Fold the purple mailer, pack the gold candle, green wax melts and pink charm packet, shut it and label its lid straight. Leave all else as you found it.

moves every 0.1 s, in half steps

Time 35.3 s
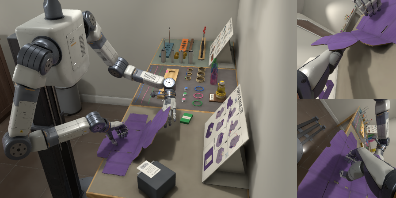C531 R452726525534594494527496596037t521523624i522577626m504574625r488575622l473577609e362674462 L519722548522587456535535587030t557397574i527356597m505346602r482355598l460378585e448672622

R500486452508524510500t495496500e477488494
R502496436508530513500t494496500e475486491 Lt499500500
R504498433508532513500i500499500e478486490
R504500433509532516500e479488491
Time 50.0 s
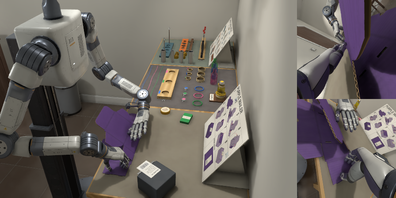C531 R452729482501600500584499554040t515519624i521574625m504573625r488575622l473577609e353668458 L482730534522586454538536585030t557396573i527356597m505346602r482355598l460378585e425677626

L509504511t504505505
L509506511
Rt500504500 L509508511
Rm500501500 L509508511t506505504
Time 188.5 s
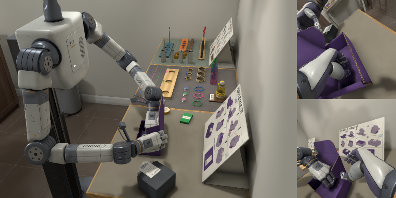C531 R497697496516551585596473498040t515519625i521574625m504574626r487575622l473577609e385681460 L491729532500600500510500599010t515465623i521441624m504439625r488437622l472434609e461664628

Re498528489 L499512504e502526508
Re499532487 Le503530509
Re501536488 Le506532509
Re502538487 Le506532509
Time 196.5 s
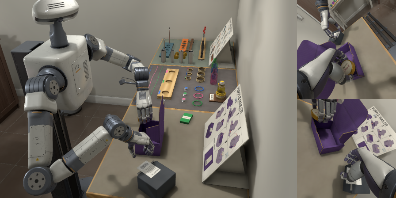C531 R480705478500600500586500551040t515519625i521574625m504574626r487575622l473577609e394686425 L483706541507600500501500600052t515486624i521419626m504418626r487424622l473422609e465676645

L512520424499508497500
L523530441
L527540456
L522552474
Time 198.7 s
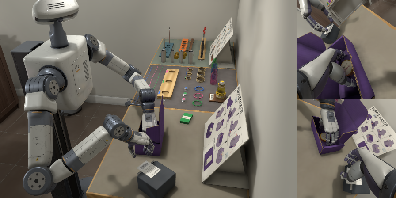C531 R480706478500600500586500551040t515519625i521574625m504574626r487575622l473577609e394686425 L489728527509600500503499600096t515508624i521396625m504396626r487398622l472399604e466687629

Lt500504499
Ll500499500
hold
hold
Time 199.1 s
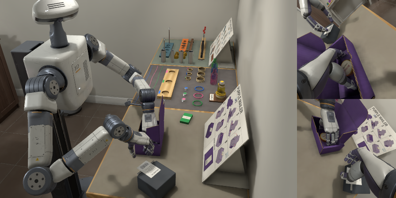C531 R480706478500600500586500551040t515519625i521574625m504574626r487575622l473577609e394686425 L489728527509600500503499600096t515512623i521394624m504394626r487394621l472395602e466687629

hold
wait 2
L500498500
L500482500
L499460502
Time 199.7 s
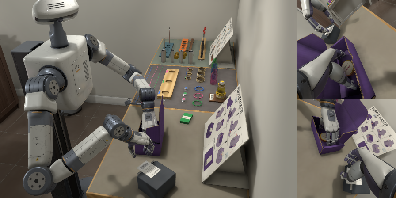C531 R480706478500600500586500551040t515519625i521574625m504574626r487575622l473577609e394686425 L489725527509600500503499600096t515512623i521394624m504394626r487394621l472396602e467687629

L496446502
L492440504
L488438511
L481438521
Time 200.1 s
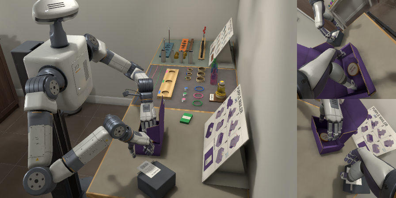C531 R480706478500600500586500551040t515519625i521574625m504574626r487575622l473577609e394686425 L487713529509600500503499600096t515512623i521394624m504394626r487394621l472396602e470683631

L472446539
L466456559
L480478580499492504500
L502492598500484507500
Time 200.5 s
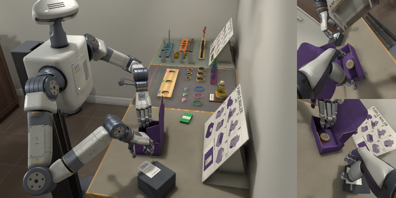C531 R480706478500600500586500551040t515519625i521574625m504574626r487575622l473577609e394686425 L482705543507600500499500600096t515512623i521394624m504394626r487394621l472396602e467677642

L516500606500480507500
L516500606499480504500
L516500606499480504500
L516500606500482507500
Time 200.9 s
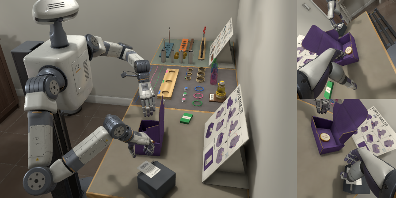C531 R480706478500600500586500551040t515519625i521574625m504574626r487575622l473577609e394686425 L486705566503600500485500599096t515512623i521394624m504394626r487394621l472396602e454664663

L525504600500486507500
L538508590499492504500
L566514556500508500500
L590520517501524498500
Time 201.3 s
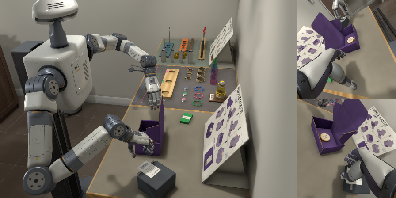C531 R480705479500600500586500551040t515519625i521574625m504574626r487575622l473577609e394686425 L496707582501600500485500599096t515512623i521394624m504394626r487394621l472396602e446652672

L603524489501536496500
L606524482501540496500
L603524482501538496500
L600522483500538493500
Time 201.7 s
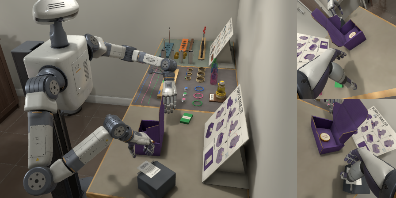C531 R480706478500600500586500551040t515519625i521574625m504574626r487575622l473577609e394686425 L519712578504600499513500599096t515512623i521394624m504394626r487394621l472396602e461665658

L603524482500540493500
L600526483502538494500
L588530484501532496500
L570536489501526496500
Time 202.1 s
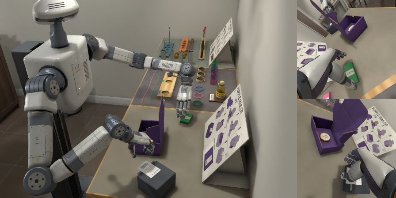C531 R480706478500600500586500551040t515519625i521574625m504574626r487575622l473577609e394686425 L538718574506600497538500592096t515512623i521394624m504394626r487394621l472396602e476669638

L539542495501514496500
L514542500
L501528503501500498500
hold
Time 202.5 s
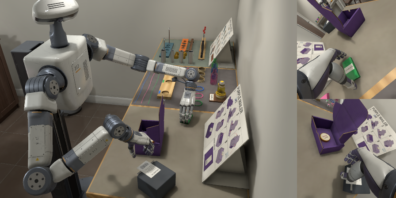C531 R480705479500600500586500551040t515519625i521574625m504574626r487575622l473577609e394686425 L542725574508600497542499591096t515512623i521394624m504394626r487394621l472396602e480670630

L500502500
hold
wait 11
L500502500t500498501i500501501m500501500r500502500l500501500
L502516501t500483502i500516502m500512500r500513500l500509505
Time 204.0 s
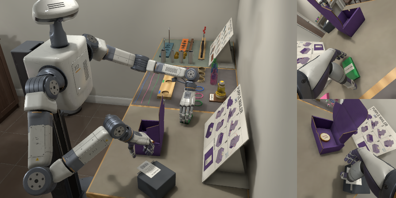C531 R480706478500600500586500551040t515519625i521574625m504574626r487575622l473577609e394686425 L542725574508600497542499591096t515512623i521395624m504395625r487395621l472397603e480670631

L500528500t500484501i500516501l500508504
L500522500m500511500r500513500
Lt500500501i500495499m500499500r500503500l500503501
Lt501499502i500498501m500498500
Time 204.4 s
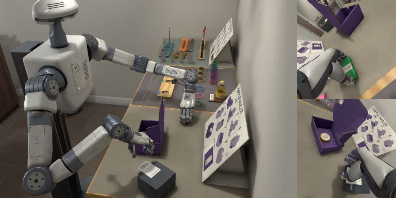C531 R480705478500600500586500551040t515519625i521574625m504574626r487575622l473577609e394686425 L542728574508600497542499591082t515503625i521406625m504405626r487407621l473407608e479671629

Lt501494501i499502502m500499500
Lt500490502i499506501m500502500r500502501
hold
L498496499t500490501i500505500m500503500l499498499
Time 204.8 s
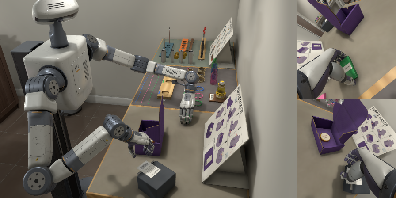C531 R480706478500600500586500551040t515519625i521574625m504574626r487575622l473577609e394686425 L542729574508600497542499591082t515502626i521406626m504405626r487406622l473409608e479672629

L493476500e502486516
L487450501
R500500500 L477434506500496500500i500506501m500503500l499498499
L461436508499490502500t500490501
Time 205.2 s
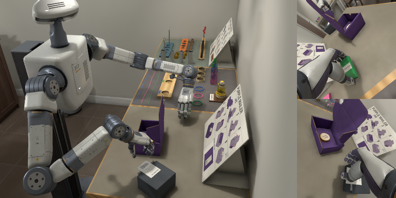C531 R480706478500600500586500551040t515519625i521574625m504574626r487575622l473577609e394686425 L538718574508600498540499592081t515501626i521406626m504405626r487406622l473411609e478669635

L437452511501478503500
L416468514499468504500
L402476517498462506500
L402478517498462506500
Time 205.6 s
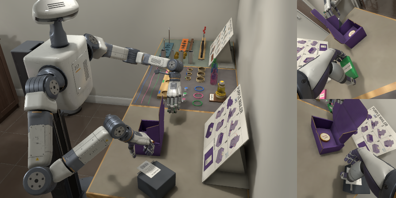C531 R480706478500600500586500551040t515519625i521574625m504574626r487575622l473577609e394686425 L520711578506600499517500598081t515501626i521406626m504405626r487406622l473411609e466667652

L401480516501462506500
L402480514501462506500
L402480507498462506500
L402480495498466506500
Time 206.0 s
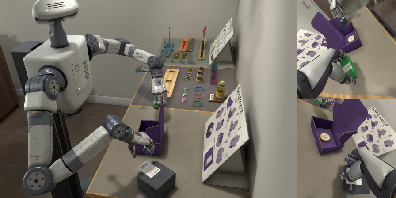C531 R480706478500600500586500551040t515519625i521574625m504574626r487575622l473577609e394686425 L499707580502600500489500599081t516501626i521406626m504405626r487406622l473411609e451658668

L412484466501478503500
L431488435500490500500t499490501m500503500
L454494410499504497500e538554458
L475498400501514496500
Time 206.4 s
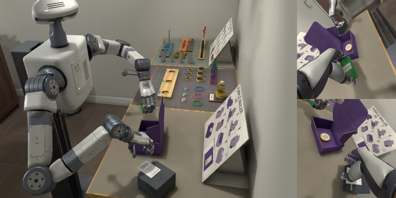C531 R480705478500600500586500551040t515519625i521574625m504574626r487575622l473577609e394686425 L486705566503600501485500599081t515501625i521406626m504405626r487406622l473411609e451660667

L485500396501518496500
L486500395501520496500
L486500395501520496500
L491504398501518496500
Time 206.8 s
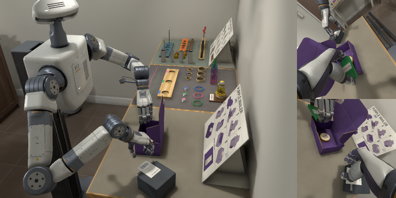C531 R480705478500600500586500551040t515519625i521574625m504574626r487575622l473577609e394686425 L483705543507600501500499600081t515501625i521406626m504405626r487406622l473411609e464675647

L506514415501512496500
L519526431499506497500
L527540448
L526548464
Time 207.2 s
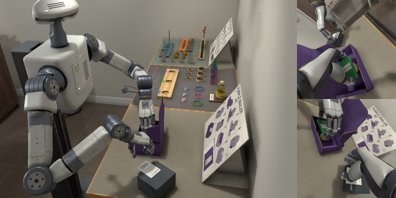C531 R480706478500600500586500551040t515519625i521574625m504574626r487575622l473577609e394686425 L487712530508600501504499600081t515501625i521406626m504405626r487406622l473411609e470682632

L518556481
L511556491
L507546497
L503530499
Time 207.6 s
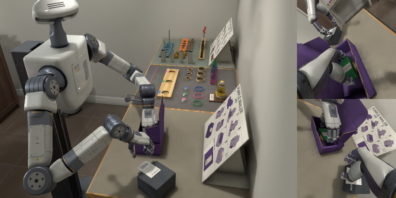C531 R480706478500600500586500551040t515519625i521574625m504574626r487575622l473577609e394686425 L489723528508600501504499600081t515501625i521406626m504405626r487406622l473411609e468685629

L500514500
hold
hold
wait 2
Lt499493501i501505500m500502500r501501500l500498499
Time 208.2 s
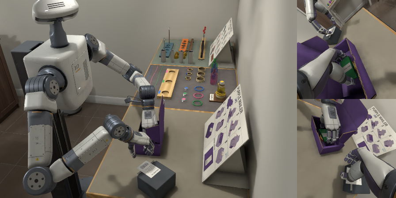C531 R480706478500600500586500551040t515519625i521574625m504574626r487575622l473577609e394686425 L489723528508600500504499600081t515501625i521406626m504405626r487406622l473410609e467686629

Lt500498500i500502500m500501500r500501500l500499500
Lt500501500i500499500m500499500r500499500
Lt500502500i500497500m500497500r500498500l499497499
Lm500498500r500498500
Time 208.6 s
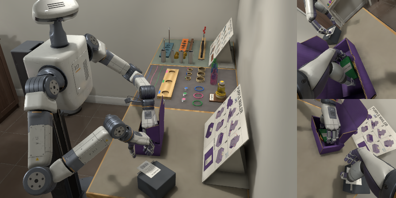C531 R480706478500600500586500551040t515519625i521574625m504574626r487575622l473577609e394686425 L489724528508600500504499600084t515504625i521404626m504404626r487405622l473410609e467686629

hold
L500496500
L500478500
L496456502i500499500m500497500r500496500l500497499
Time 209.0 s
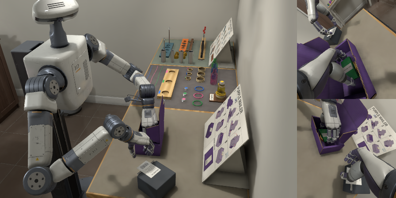C531 R480706478500600500586500551040t515519625i521574625m504574626r487575622l473577609e394686425 L489721528508600500503499600086t515504625i521403626m504403626r487404622l472408608e468685629

L490440508t500501500i500498500l500492496
L483432518i500498500r500496500
L469438539t500502500i500498500
L462450564500498500500l499496498
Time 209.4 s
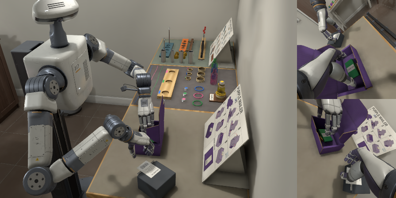C531 R480706478500600500586500551040t515519625i521574625m504574626r487575622l473577609e394686425 L484707534509600500503499600090t515506625i521400626m504400626r487399622l473404606e470681633

L478472587501492503500
L500490601499484504500
L512500604500482507500
L516502606500480507500t500501500
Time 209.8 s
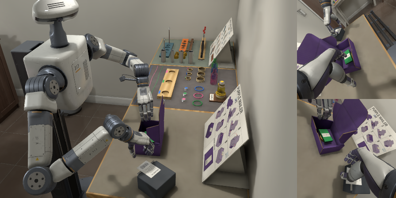C531 R480706478500600500586500551040t515519625i521574625m504574626r487575622l473577609e394686425 L484705555505600501492500600091t515506625i521400626m504400626r487399622l473402606e460672653

L517502605500480507500
L517500605500480507500
L525500600499478504500
L537504592499476504500
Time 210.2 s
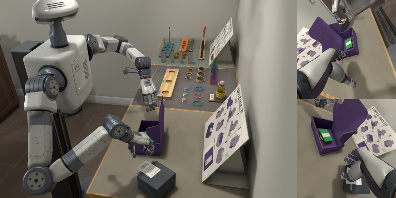C531 R480705478500600500586500551040t515519625i521574625m504574626r487575622l473577609e394686425 L488705574501600501479500598092t515507625i521400626m504400626r487399622l473402606e447655671

L564508555501474503500
L592512518502470501500
L604514492503470499500
L607514487504470498500
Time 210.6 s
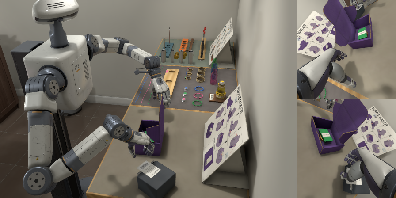C531 R480706478500600500586500551040t515519625i521574625m504574626r487575622l473577609e394686425 L508707580500600501457499590092t515507625i521400626m504400626r487399622l473402606e449657669

L606514484502470497500
L605514483502470497500
L606514482502470497500
L608512483503470495500
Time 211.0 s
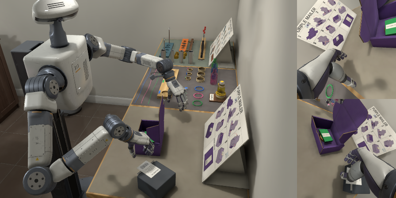C531 R480705478500600500586500551040t515519625i521574625m504574626r487575622l473577609e394686425 L530710577501600503438498578092t515507625i521400626m504400626r487399622l473402606e459667658

L608512483503470495500
L605514483504470498500
L603514482502470497500
L608514483503470495500
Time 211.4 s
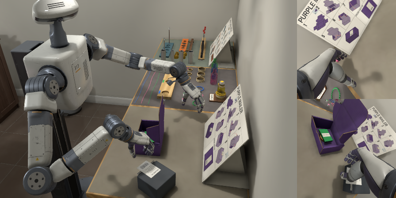C531 R480705478500600500586500551040t515519625i521574625m504574626r487575622l473577609e394686425 L552713574501600505422498563092t515507625i521400626m504400626r487399622l473402605e470672643

L606512482503470495500
L606512482502470497500
L606512482502470497500
L603514482503472495500
